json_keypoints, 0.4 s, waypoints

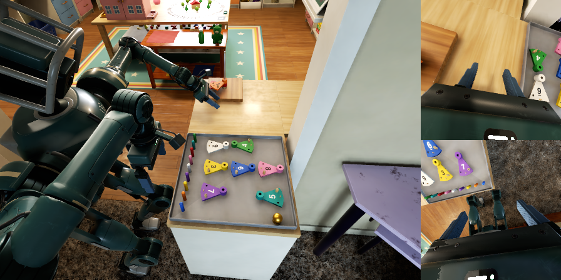R 332 -120 318, 0 0 -100, 0 -100 0, 110. L 446 431 112, 70 5 -71, 8 -100 0, 56. Base. Camera 527 -451 801, -9 67 -74, 99 9 -4
{"right": {"points": [331.8, -119.6, 437.5, 331.8, -54.6, 317.5, 331.7, -184.6, 317.5]}, "left": {"points": [361.9, 424.2, 197.5, 448.5, 393.0, 111.8, 442.7, 468.5, 111.8]}, "base": [0.0, 0.0, 0.000]}

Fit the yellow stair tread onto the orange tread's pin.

{"left": {"points": [378.5, 305.8, 178.6, 442.3, 238.4, 93.1, 470.8, 310.6, 92.8]}, "base": [-0.1, 0.1, 0.000]}
